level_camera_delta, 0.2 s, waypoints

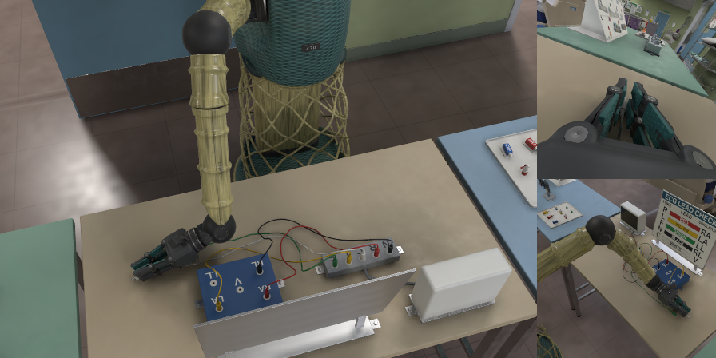R -360 1245 728, -88 30 -38, -39 0 92, 11. Camera 1275, -2 77 64, 100 3 0

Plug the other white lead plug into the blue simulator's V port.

R505477498500500500489
